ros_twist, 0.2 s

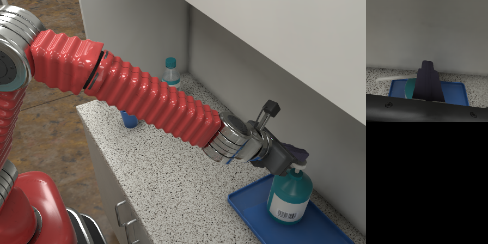R 699 -304 230, 83 -6 -56, -7 -100 0, 0. Camera 157 -666 857, 38 64 -66, 86 -51 0

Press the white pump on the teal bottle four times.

twist: {linear: {x: -0.001, y: -0.001, z: -0.005}, angular: {x: 0.00, y: 0.00, z: 0.00}}
gripper: {position: 0.000}
